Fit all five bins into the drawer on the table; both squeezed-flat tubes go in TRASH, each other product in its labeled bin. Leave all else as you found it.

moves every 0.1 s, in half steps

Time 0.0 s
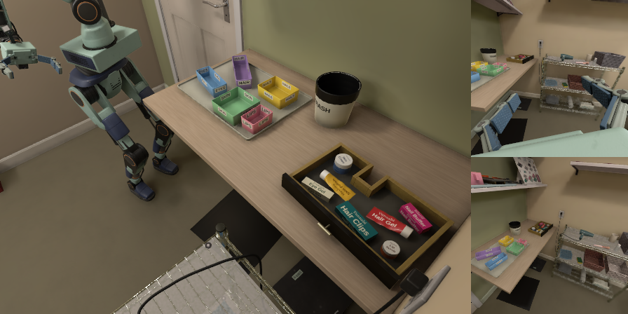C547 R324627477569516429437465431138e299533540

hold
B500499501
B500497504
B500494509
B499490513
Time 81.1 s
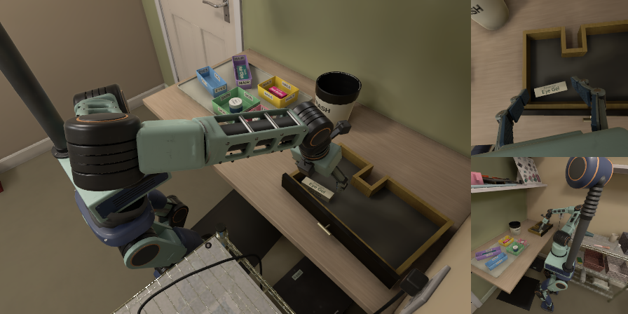C547 R548659376525593527574500432103e454569319

R500504500477500522500
R500514500480500517500
R500524500488502510500
R500532500
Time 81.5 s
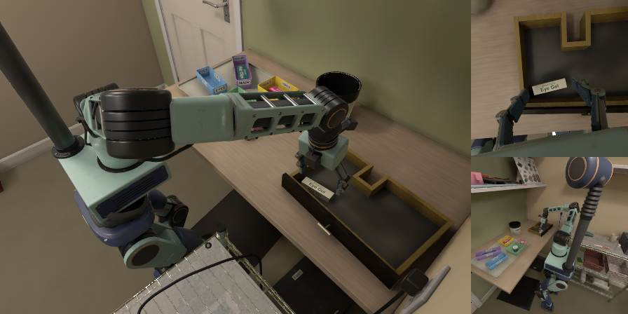C547 R549663376514598515573500432103e464565327

R499538498
R500536500
R502528499
R503518497
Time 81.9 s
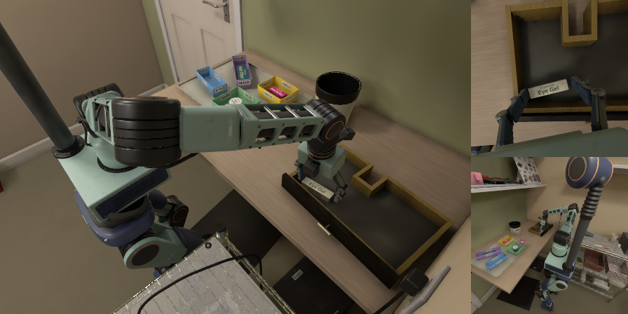C547 R549670376514598515573500432103e466568327

R505514496
R503512497
hold
R502502499
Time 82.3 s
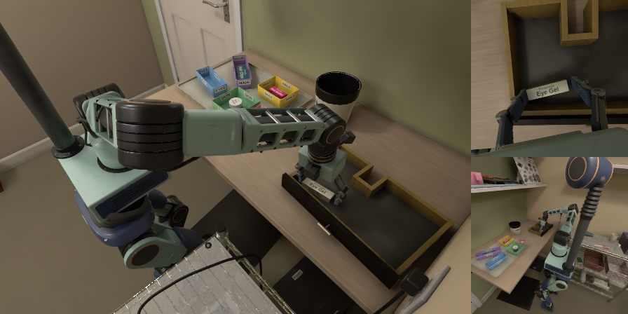C547 R549672376514598515573500432103e467570327

R502500499500498500485
R500500500
hold
hold
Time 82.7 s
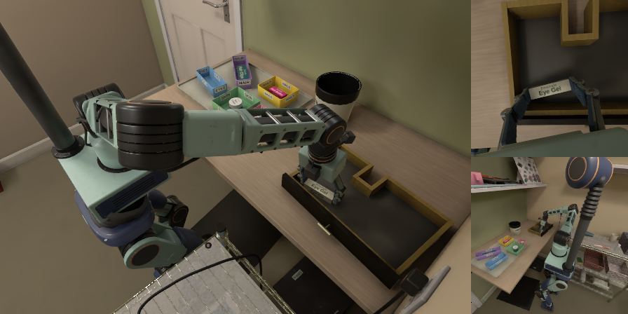C547 R549672376514598516574500432091e467570327

hold
hold
R500488500
R500474500
R500450500
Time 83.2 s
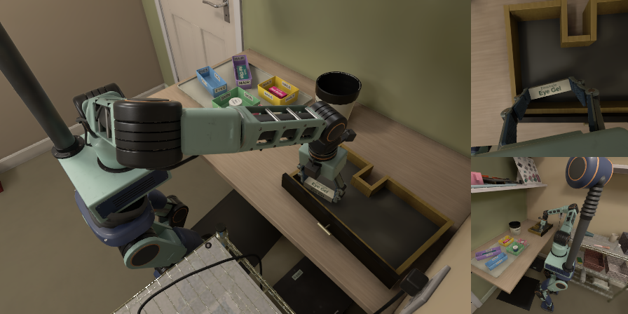C547 R549669376514598516574500432091e466569327

R498430501
R492418512500502500500
R485422529
R469448556498504501500e486460520
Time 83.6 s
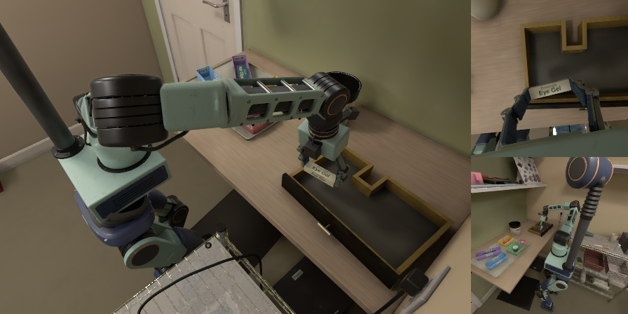C547 R548653379515598515573500432091e461560329

R454478579
R449494591500504500500
R447498592501506502500
R444500592501506502500
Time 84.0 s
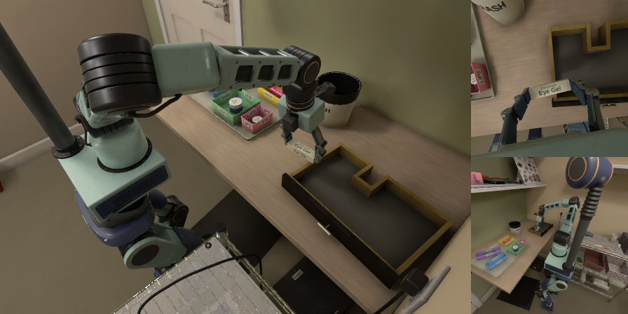C547 R538650394515598514571499429091e460551337

R446500591501504502500
R447500592501504502500
R447500592500506500500
R447500592502506499500
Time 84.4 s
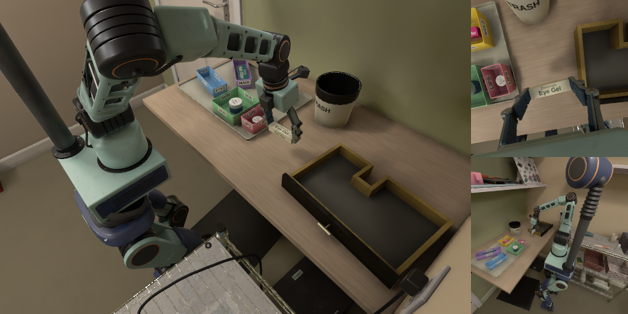C547 R525650417516598513567499426091e462543348

R446498593503504500500
R444498592501504502500e515480555
R447500592501504502500
R447500592501504502500
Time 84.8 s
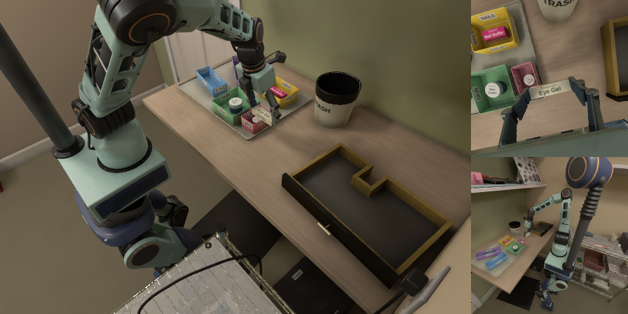C547 R514650435516598513565499424091e464537361

R446500591501506502500
R444498592500506500500
R447498592500504500500
R447498592501504502500
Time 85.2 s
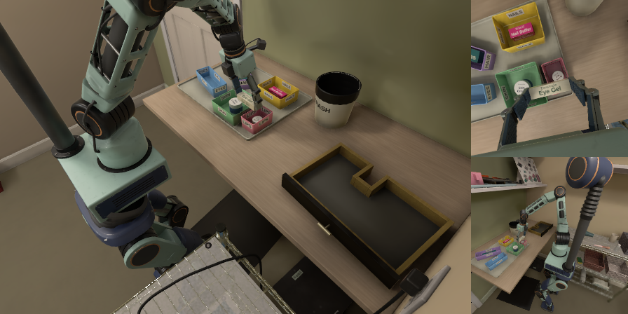C547 R502650455517598512561499421091e466533378

R449500591503506500500
R446500591502506499500
R446498593500504500500
R446500591501504502500e515516574
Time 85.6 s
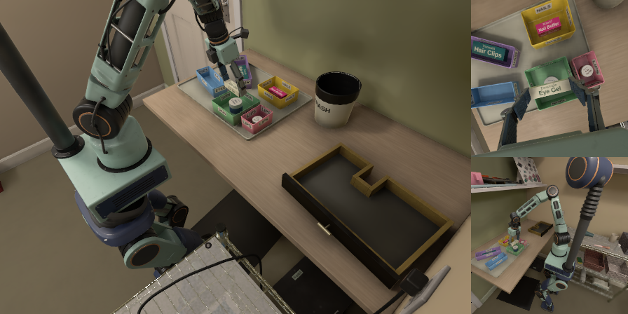C547 R488649477517598511557499418091e468534396

R446500591501506502500e513520573
R446498591502506499500e505520577
R444500592502504499500e502522580
R447504589500504500500
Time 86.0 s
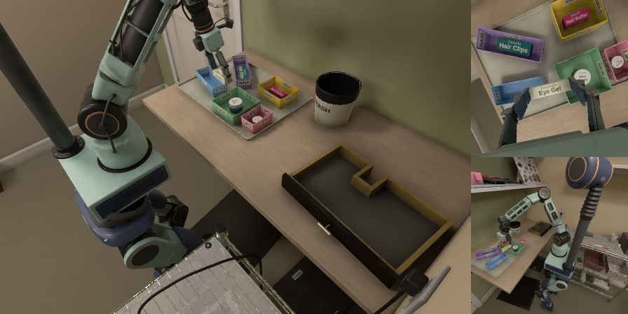C547 R476649497518598510554499416091e470538413

R449510588501504502500
R454524579503504500500
R464536562503504500500
R476534539502504499500
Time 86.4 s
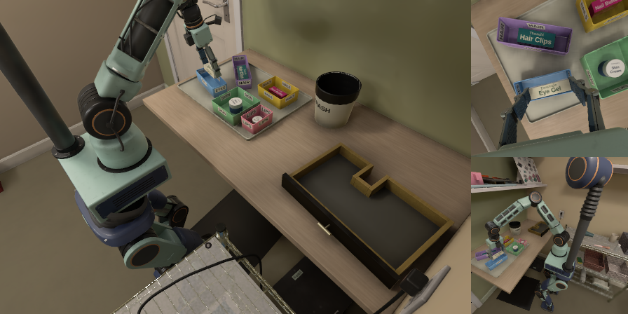C547 R466654514518598509551499414091e469546430

R488526520
R496512508
R500502503501500502500
hold
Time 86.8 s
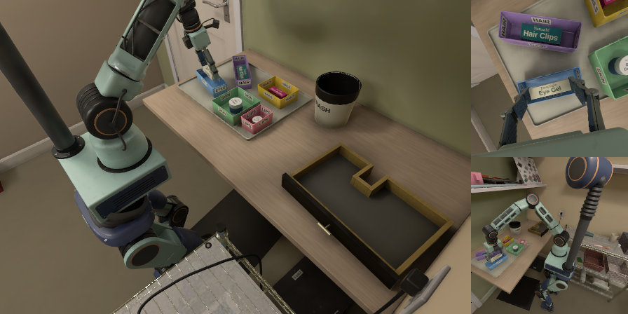C547 R465658517518598510550499413091e469548434

hold
R500510497
R500520497
R500536500
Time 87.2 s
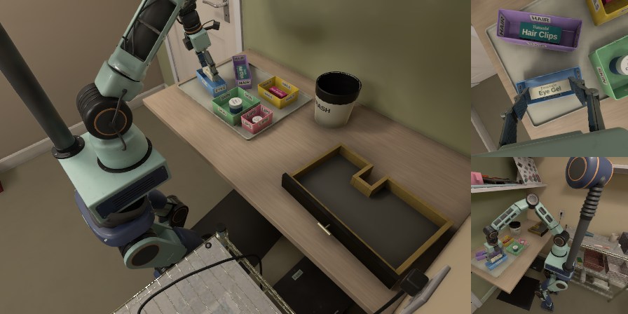C547 R465660517518598510550500413091e470549434

R500544500
R500540500
R500530500
R500520500
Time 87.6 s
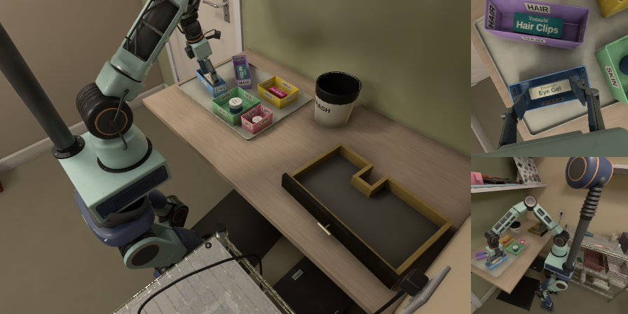C547 R465668517518598510550500413091e471552438

R500516500500500500510
R500510500500500500505
hold
hold
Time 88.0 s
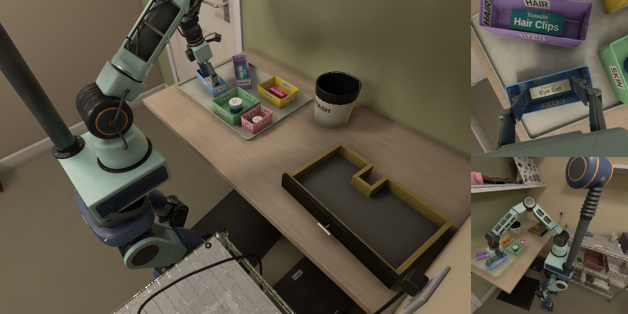C547 R465671517518598510550500413096e471553439

hold
hold
R500488500
R500474500
R500452500
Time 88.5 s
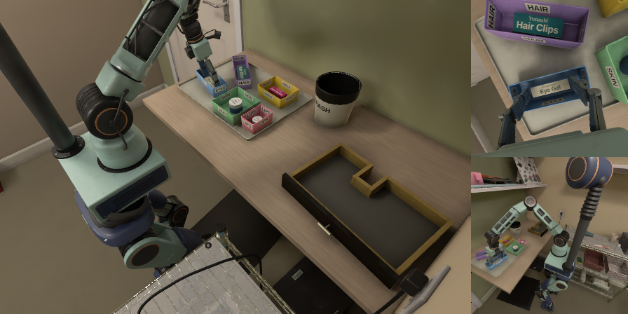C547 R465667517518598510550500413096e470552437

R501436502500498500490e496476474
R510436505502488496500e498478473
R519450510504476492481
R524470513505470490500
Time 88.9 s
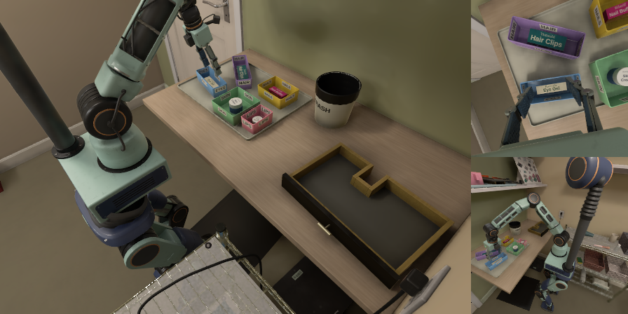C547 R467655518520597513558499418080e470547432

R526484515505468490483
R527492514507468489500
R526496515508466491482
R526496515508466491500
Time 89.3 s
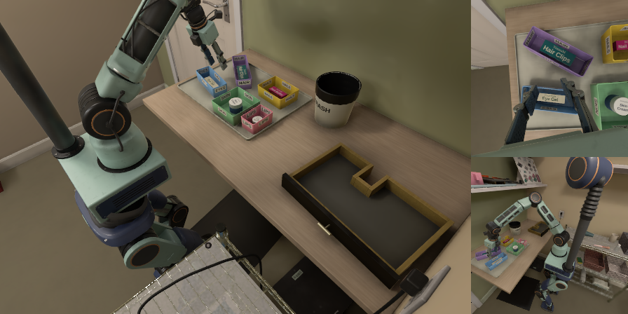C547 R473653522522594524578498438052e472546428

R527496514509468492482
R526496515509468492500
R526496515509466492485
R526498515512466492500
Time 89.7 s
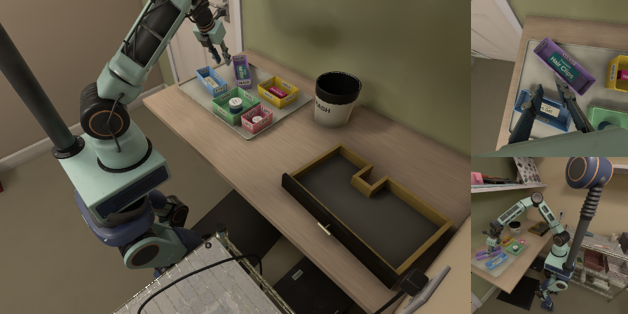C547 R479652525520591536591496459030e476547423

R524500513512468495490
R523504512512468495500
R524506513512468495494
R520510512513466497500
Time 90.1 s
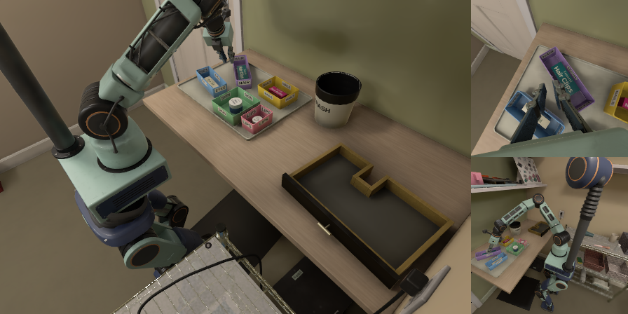C547 R484652528512587548598496483019e482551416

R520512512512466498500
R519514510512468498500
R518514511512470498500
R514512507510478499500
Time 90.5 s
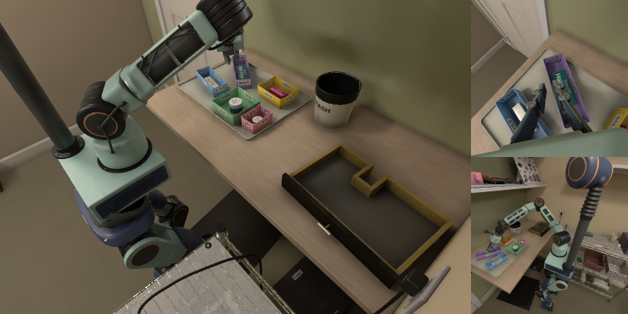C547 R488655530501582557600495506019e492562410

R510510505507484499500
hold
hold
hold
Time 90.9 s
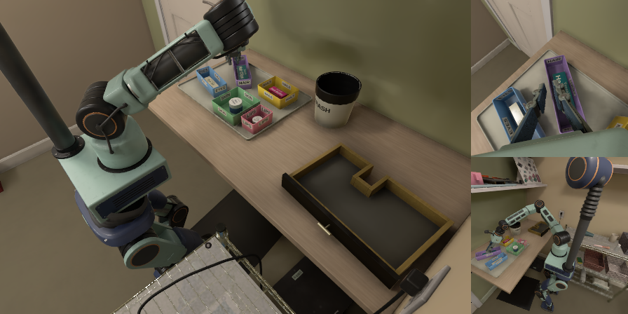C547 R488656531498581559599495510019e495567407

hold
R500510500498500501500
R499520498
R499528498
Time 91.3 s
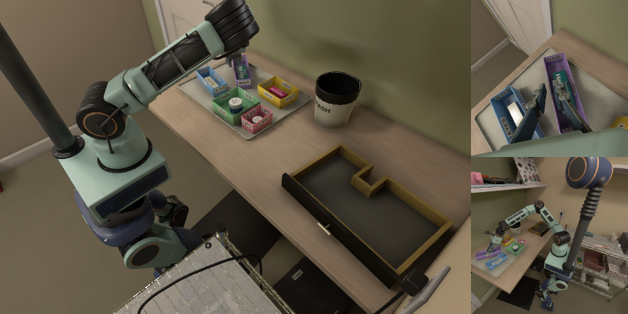C547 R489659530498581558599495510019e495568408

R499530498
R500528500
R500520500
R502510499
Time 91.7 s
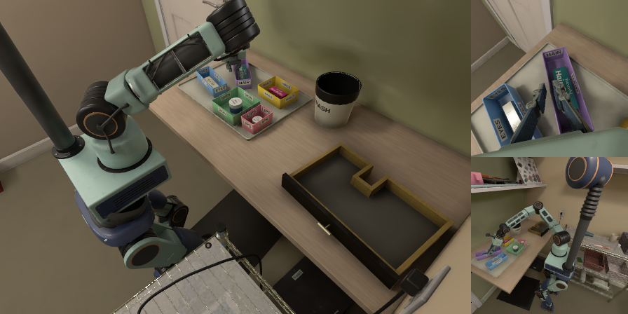C547 R488664530498581558599495510019e496570410

hold
hold
R500500500500500500481
hold
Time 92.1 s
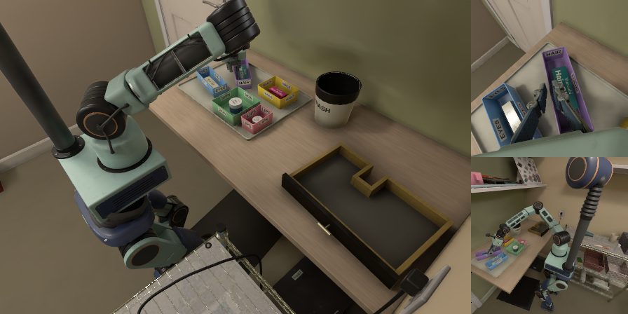C547 R488664530498581558599495510016e496570410

hold
hold
hold
hold
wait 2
